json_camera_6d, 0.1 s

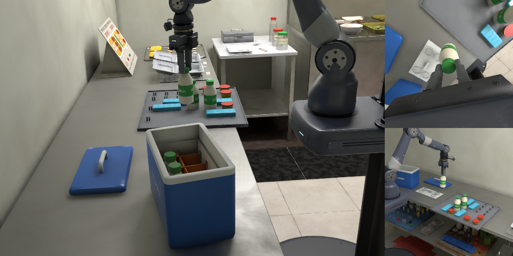R -25 -205 1452, 4 92 39, 54 -35 77, 30. Base. Camera 629, -4 -92 -39
{"arm": {"position": [-0.025, -0.205, 1.452], "rotation": [-0.842, -0.181, 0.508, 0.538, -0.350, 0.767], "gripper": 0.030}, "base": [0.000, 0.000, 0.000]}

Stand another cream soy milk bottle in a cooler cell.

{"arm": {"position": [-0.023, -0.199, 1.397], "rotation": [-0.887, -0.148, 0.437, 0.459, -0.366, 0.809], "gripper": 0.026}, "base": [0.000, 0.000, 0.000]}
